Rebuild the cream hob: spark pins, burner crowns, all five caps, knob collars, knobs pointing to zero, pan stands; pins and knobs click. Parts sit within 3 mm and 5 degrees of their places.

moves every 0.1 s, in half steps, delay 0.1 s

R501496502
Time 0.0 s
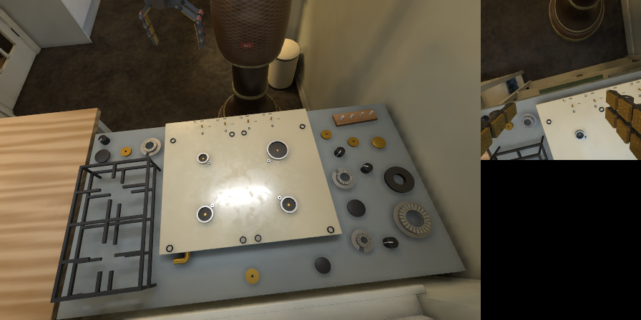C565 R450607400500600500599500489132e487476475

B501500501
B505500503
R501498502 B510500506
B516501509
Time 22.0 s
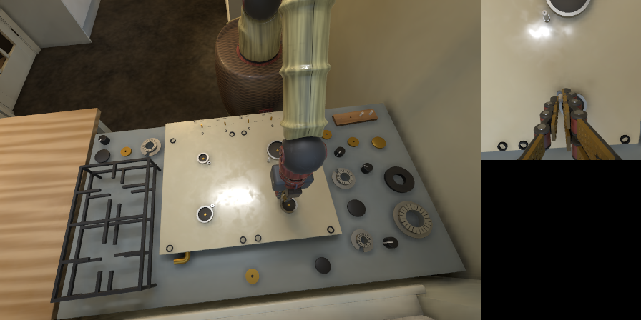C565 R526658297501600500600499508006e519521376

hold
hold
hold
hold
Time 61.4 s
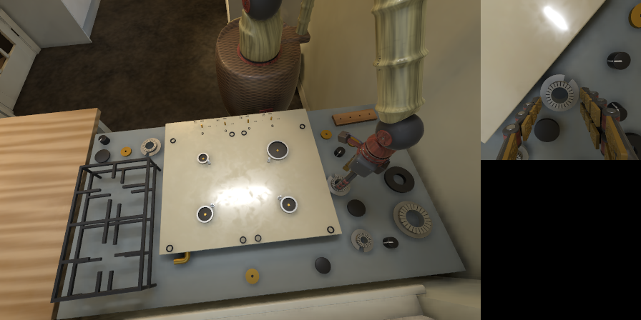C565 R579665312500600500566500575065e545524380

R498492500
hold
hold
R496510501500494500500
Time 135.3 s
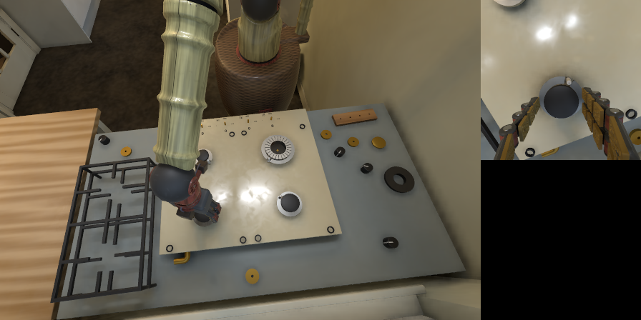C565 R465659284500600500596500473069e490531367

R572456518500498500540
R599470521500496500540
R612484523500494500534
R616496524500492500500
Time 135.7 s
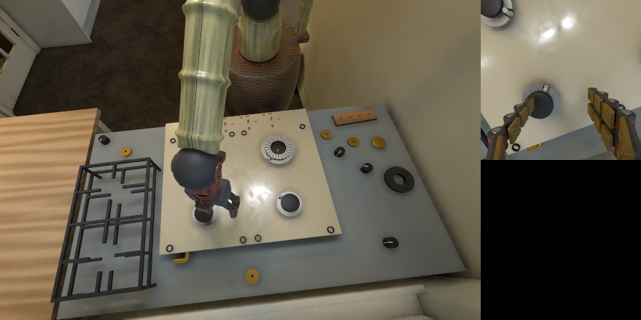C565 R478652287500600499597500475087e497524372

R618496524502492500500
R618496524502492498500
R618496524500490498500
R616498524500490498500
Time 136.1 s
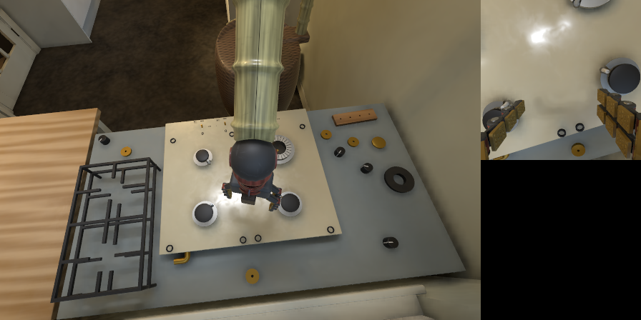C565 R502652291499600500598501480113e508521376

R616498526500492498500
R616496524500492498500
R616496524500490498500
R616496522500490498500
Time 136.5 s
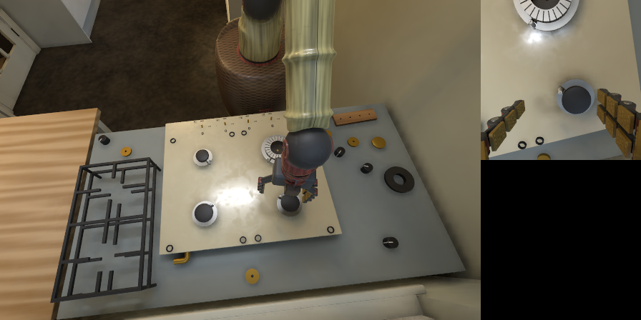C565 R529652297499600499599501487113e519519379

R614498522502492498500
R614502522502492498500
R614504522500490498500
R614508524500490498500
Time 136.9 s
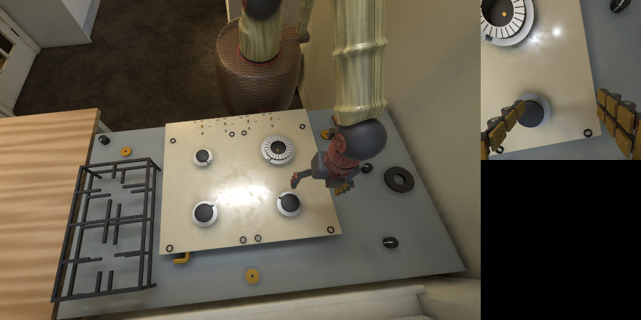C565 R553653301499600500600501493113e529519381

R614510522500492498500
R612516523500492498500
R612518523500490498500
R612520523502490498500
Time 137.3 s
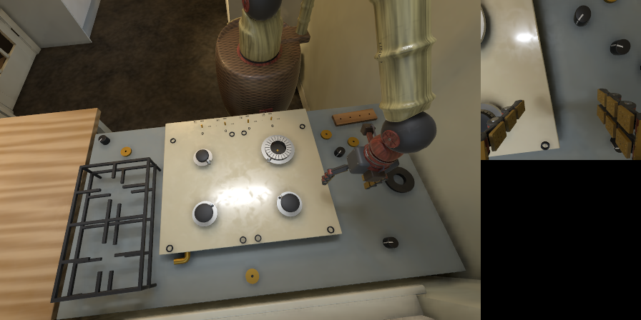C565 R574655305499600500600501499113e541521381

R612522523502492498500
R610522523500492498500
R610522523500490498500
R610520523499490496500
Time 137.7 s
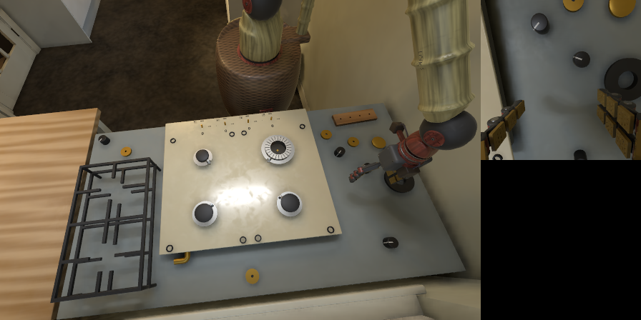C565 R600661310499600500600501506113e553527380

R609522521499492496500
R605524522500494498500
R599524521500496498500
R578520517
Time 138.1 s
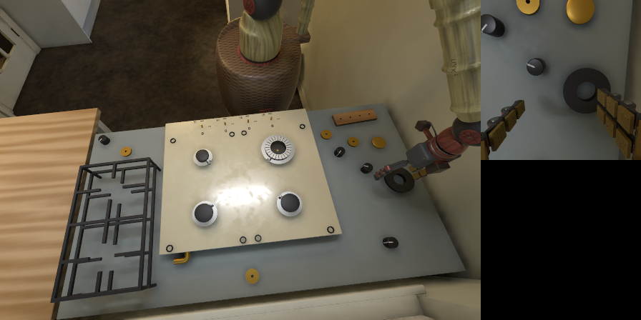C565 R623667314499600500599501511113e566535380

R553514511500498498500
R523504504
R505498503
hold
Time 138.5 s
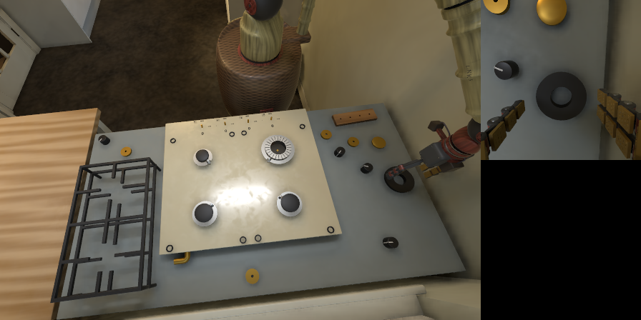C565 R633670316499600500599501512113e573541380

R496496501500500498500
R498498500
R498508500
R498520500
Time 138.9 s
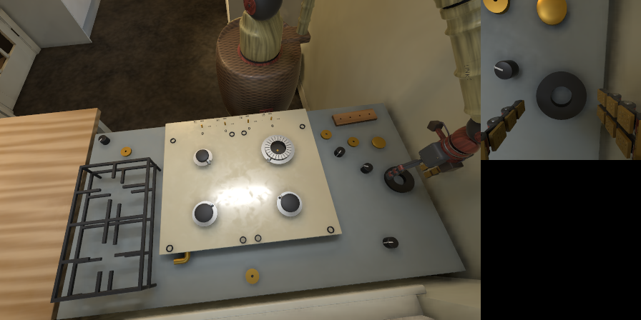C565 R633670316500600500599500512113e573541380

R498532500
R498536500
R496532501
R498522500
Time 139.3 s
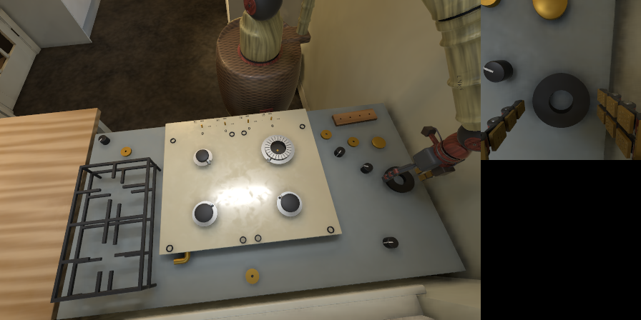C565 R633677316500600500599500512113e575545378

R496510503
hold
hold
R498496502500500500474
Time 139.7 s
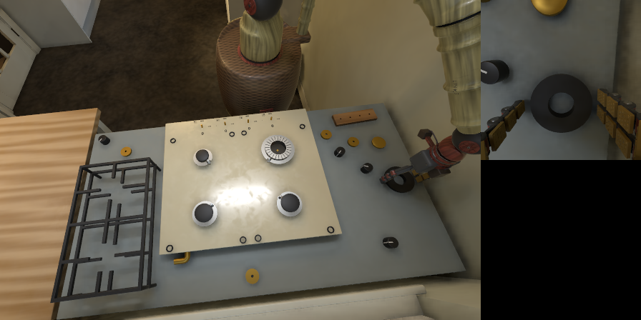C565 R633679316500600500599500512113e575546377

hold
hold
hold
hold
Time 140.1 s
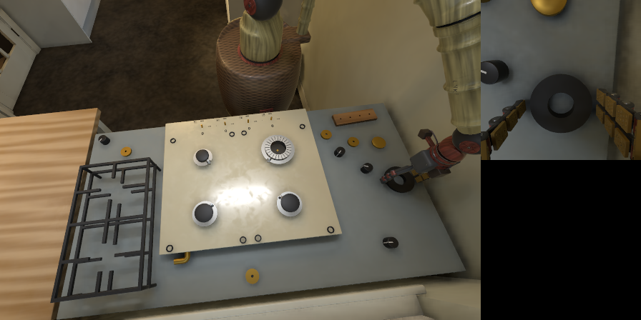C565 R633680316500600500599500512107e575547377

hold
hold
hold
hold
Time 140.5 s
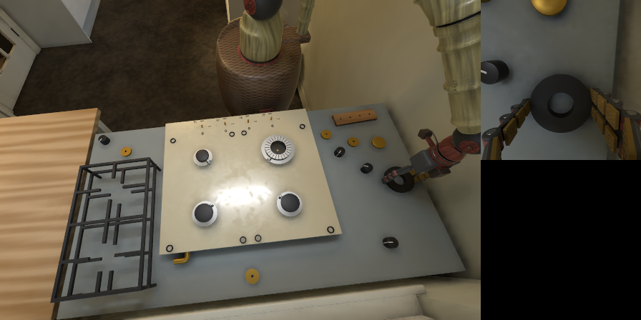C565 R633680316500600500599500512094e575547377

hold
R496496503500500500490
hold
hold
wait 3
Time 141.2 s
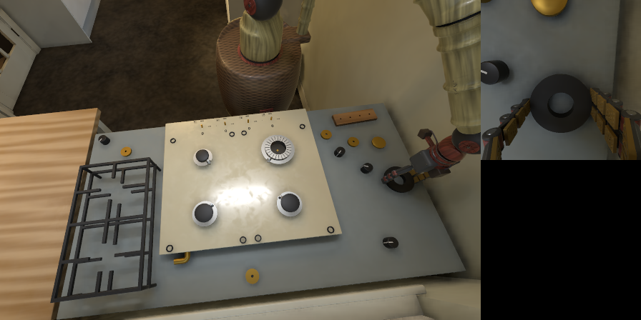C565 R633680316500600500599500512093e575546377

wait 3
R496496501
R494496501
hold
hold
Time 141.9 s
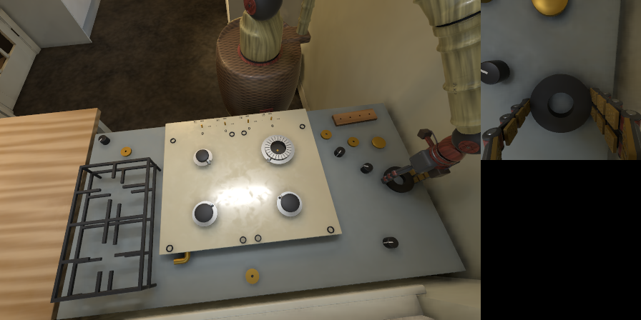C565 R633680316500600500599500512093e575546377

hold
R498478502
R494458503
R481434505
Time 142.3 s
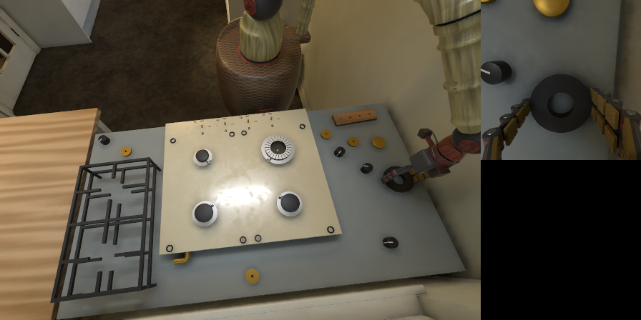C565 R633678316500600500599500512093e575546377

R457424512
R428432519
R405450525500500500500
R393470527
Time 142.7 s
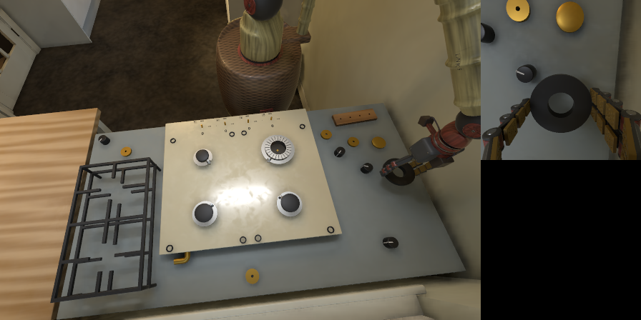C565 R622665319500600500599500513093e568534382

R393476525
R393480525
R391480527
R391480529
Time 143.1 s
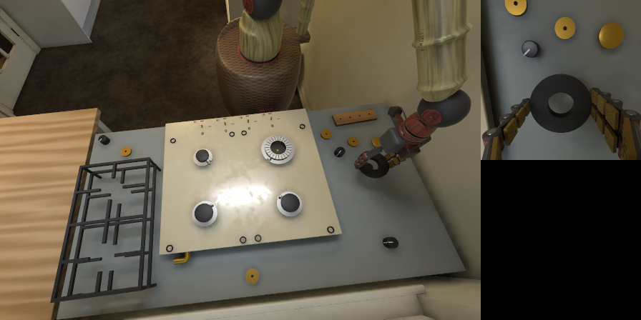C565 R601661324501600500599499513093e555524387

R391480529500498502500
R391478527
R391478527
R391480525
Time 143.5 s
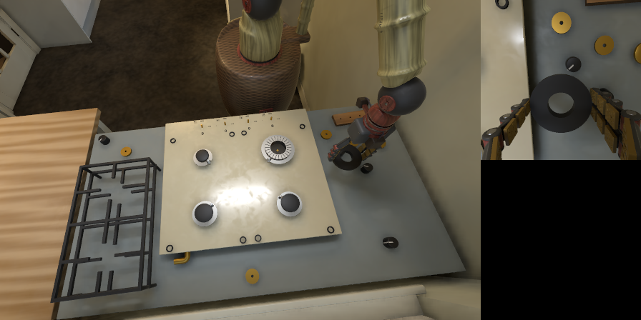C565 R581658329501600499599500513093e543515393

R391480525
R389484526
R389484526
R389488528
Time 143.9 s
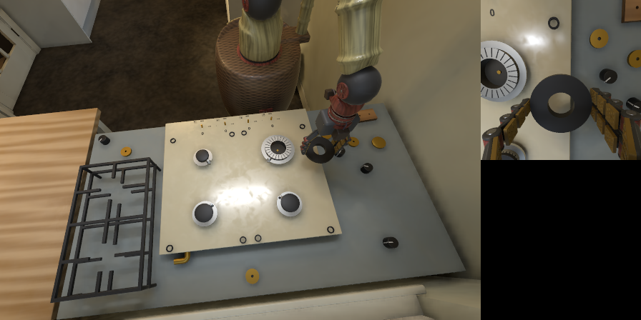C565 R556655335501600500599499513093e531509400

R391492527
R395502525
R405510523
R430518517
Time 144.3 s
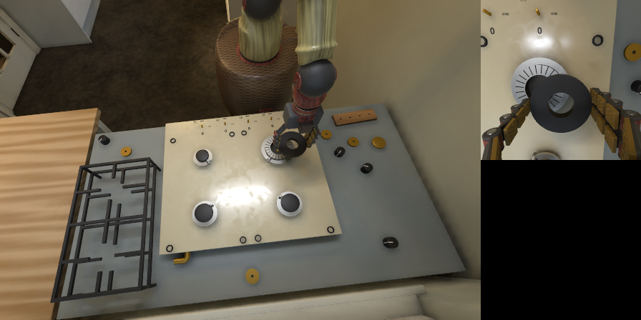C565 R535655340501600500599499513093e521506406

R459522509500498502500
R482516503
hold
hold
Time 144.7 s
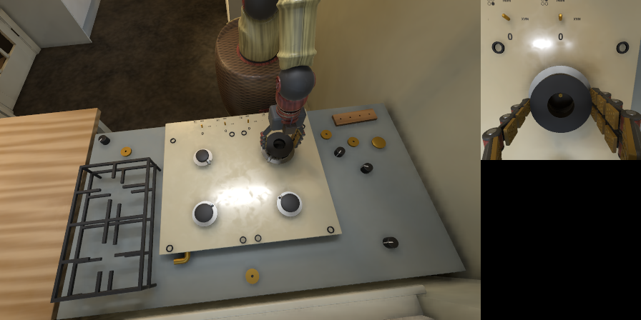C565 R527659342500600500599500514093e518507404

hold
R496502503
R496508503
R496508503
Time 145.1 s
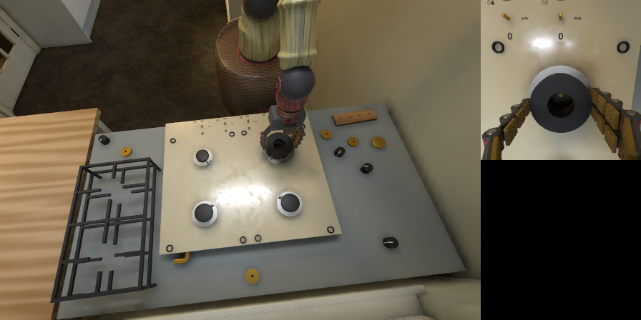C565 R527660342500600500599500514093e518507404

R498504500
R498502502
R498502502
R498502502
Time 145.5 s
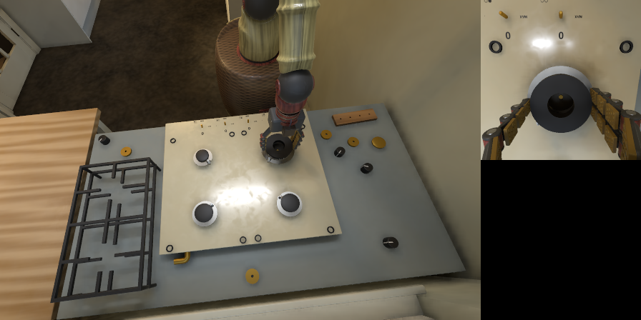C565 R527662341500600500599500514093e519508403

R498504500
hold
hold
hold
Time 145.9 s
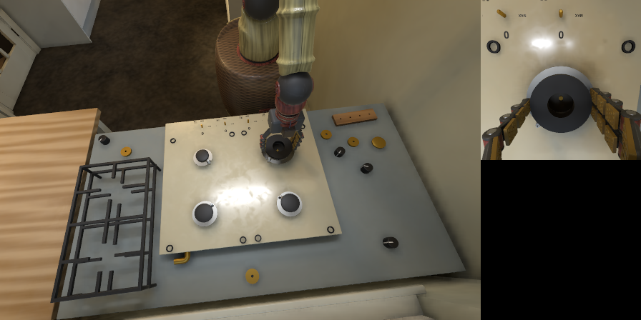C565 R527663341500600500599500514093e519509402

R498496502
R498498502500500500515
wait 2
Re497508509
hold
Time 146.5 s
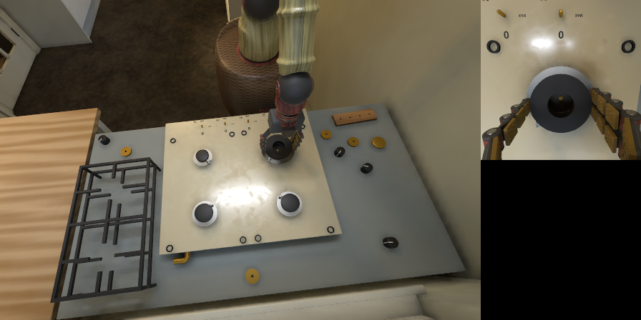C565 R527663341500600500599500514094e519509402

hold
hold
hold
hold
hold
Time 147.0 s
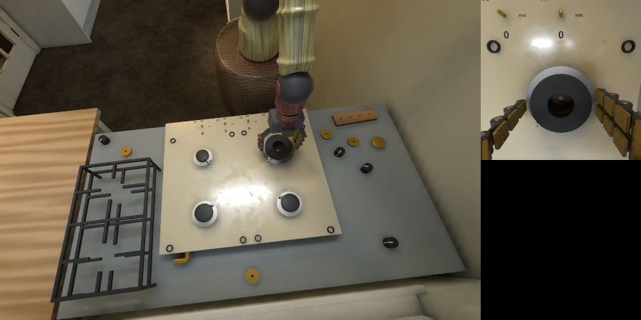C565 R527663341500600500599500514108e519510402

R498480502500500500460
R502464502500500500460
R521448504500500498460
R546448508
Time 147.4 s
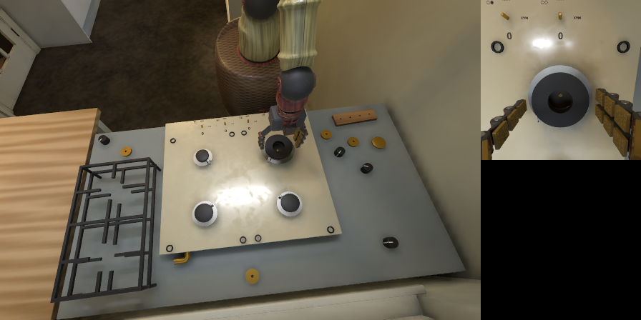C565 R528659341500600500599500514108e518508405

R577460511500500500461
R600478513
R610496515
R610502515
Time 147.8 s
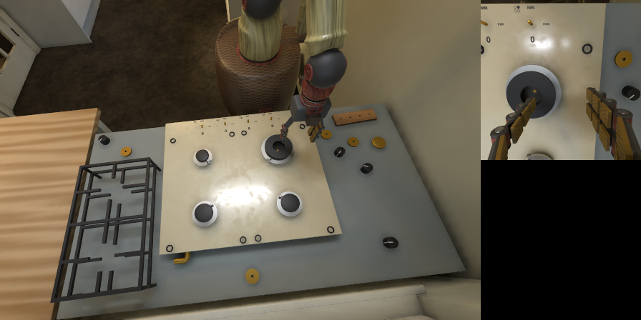C565 R545652344499600499599501514078e523505410

R606508516
R606510516
R606516516
R606518516
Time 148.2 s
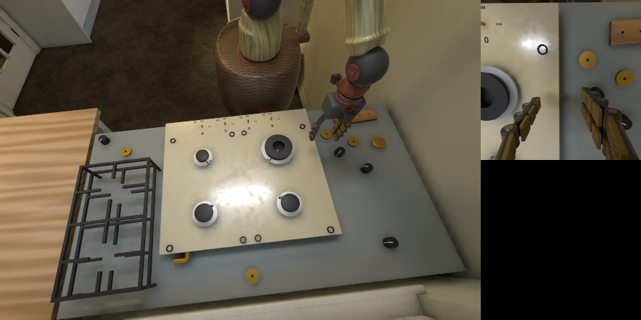C565 R567654346499600500599501514067e532507408

R606522516
R606522514
R606524514
R606524514
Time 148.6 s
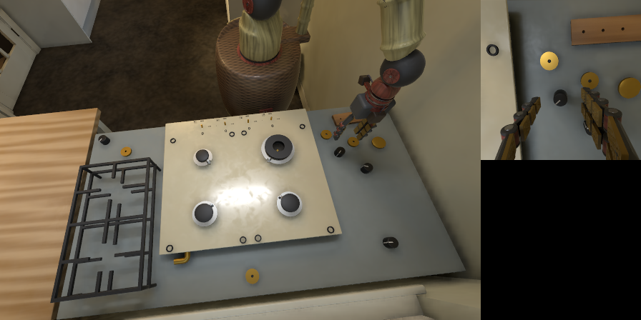C565 R589659349499600500599501514067e544512404

R604524516
R604522514
R600522515
R594520512
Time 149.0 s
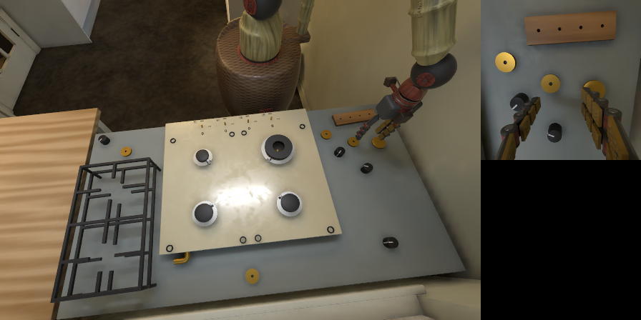C565 R611664352499600500599501514067e557518402

R573516509
R550510505
R521504504
hold
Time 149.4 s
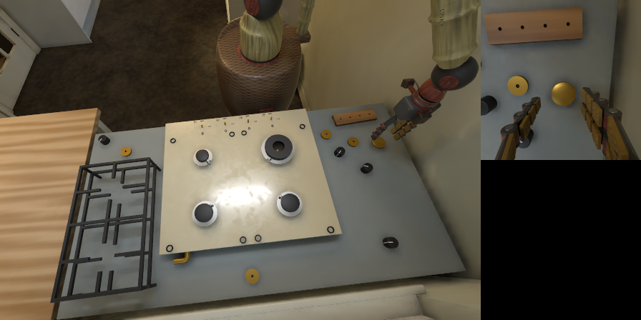C565 R625668353499600500599501514067e567524400

hold
hold
R500498502
hold
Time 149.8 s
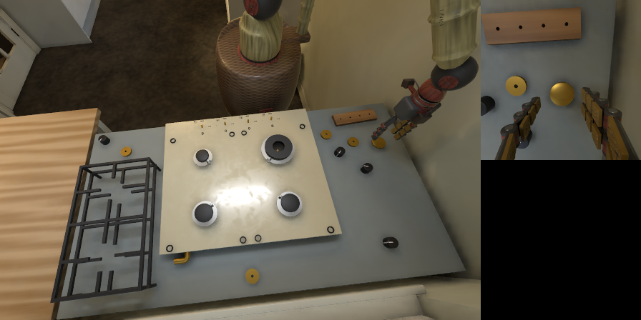C565 R625667354500600500599500514067e567524400

R500498502
hold
hold
R498508500
R498522500
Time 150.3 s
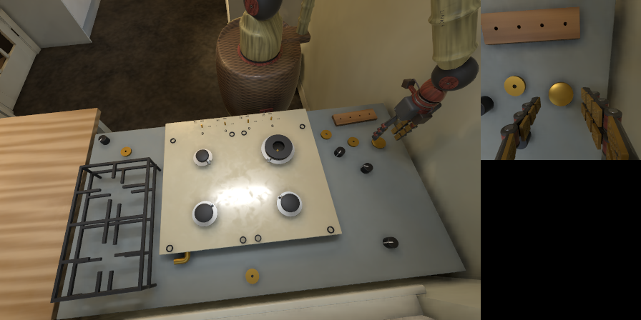C565 R626668354500600500599500514067e567525400

R498534500
R498536500
R498530502
R498520502
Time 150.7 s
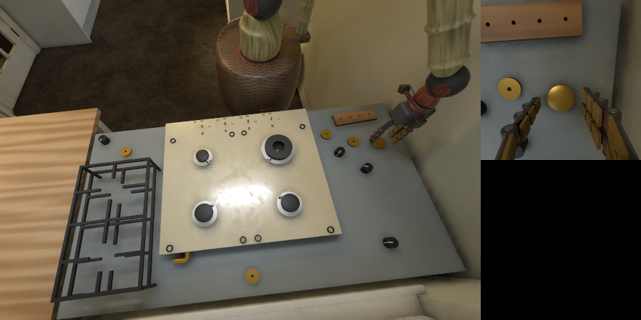C565 R626673353500600500599500514067e570528398

R498508502
hold
hold
R496496503500500500474
hold
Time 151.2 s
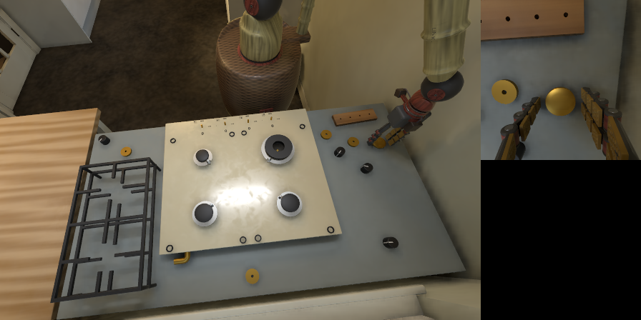C565 R626678353500600500599500514067e571530397

hold
R498496500
hold
hold
hold
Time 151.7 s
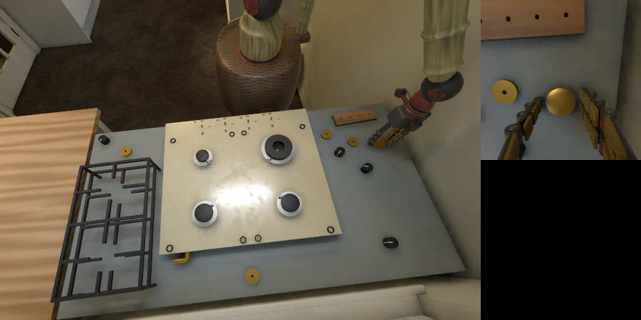C565 R626678353500600500599500514060e571530397

hold
hold
hold
R498496502500500500490
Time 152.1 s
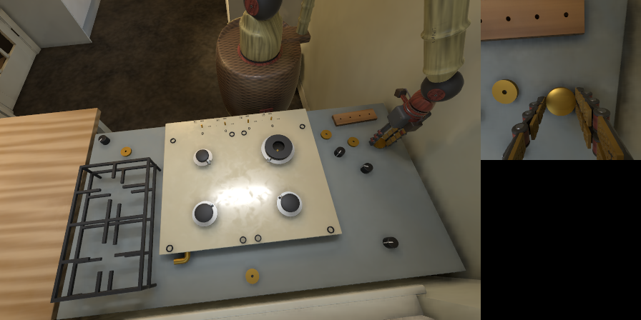C565 R626678353500600500599500514047e571530397

hold
hold
hold
hold
hold
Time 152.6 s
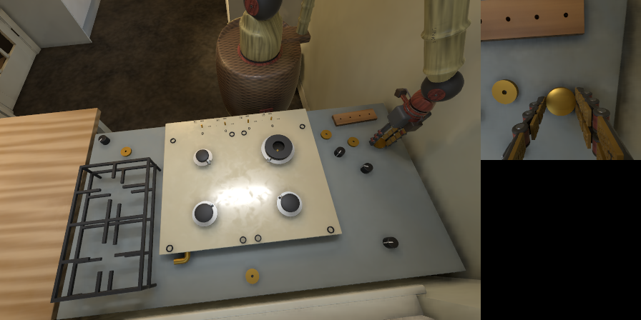C565 R626678353500600500599500514047e571530397

hold
hold
R496496501
R494494501
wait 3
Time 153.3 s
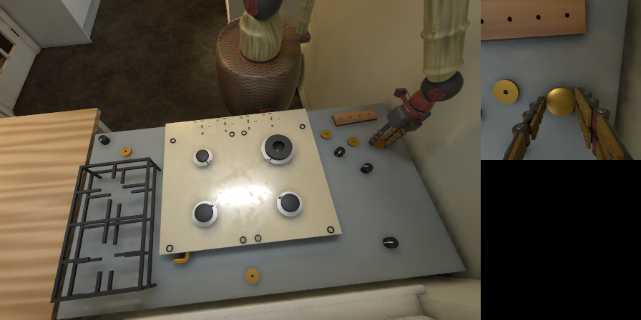C565 R625677353500600500599500514047e571530397

R496480501
R490464500
R461452497
R428452495
R405458490
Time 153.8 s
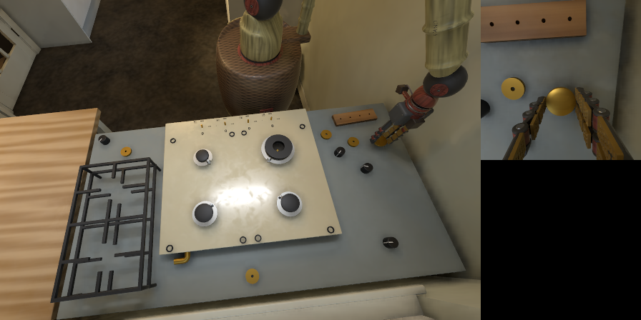C565 R623672353500600500599500514047e567526399

R397464490
R392470489
R394470488
R394470488
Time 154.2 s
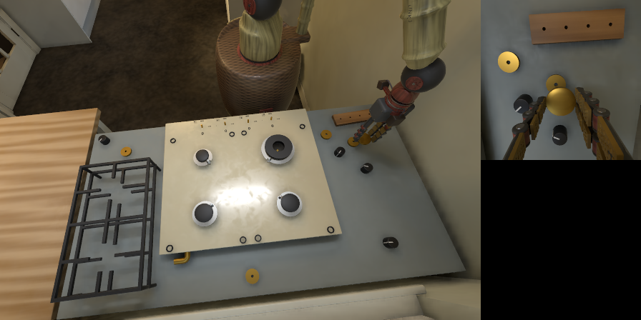C565 R605666351501600500599499514047e554518401

R392468489
R392468489
R392468489
R392470489
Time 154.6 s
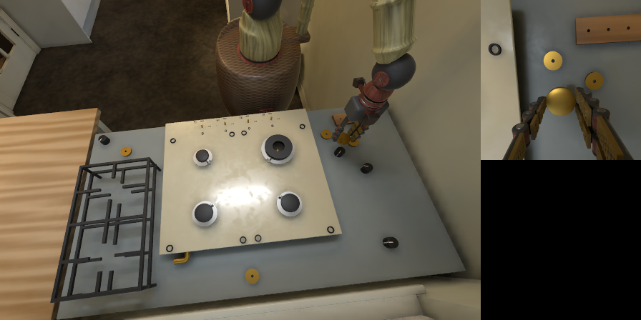C565 R584660348501600500599499514047e541511404

R392470487
R390472487
R390474487
R388482487
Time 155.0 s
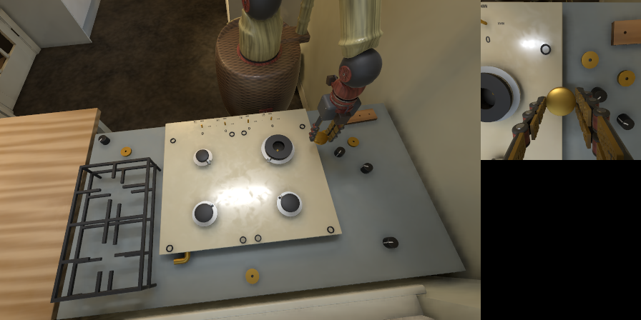C565 R560654345501600500599499514047e529507408

R390488487
R392496489
R403500489
R428510493
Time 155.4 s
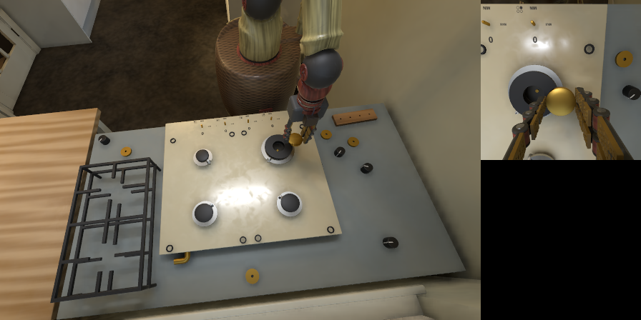C565 R538652343501600500599499514047e521505410

R457516496
R482512499
R494504501
Re499506504
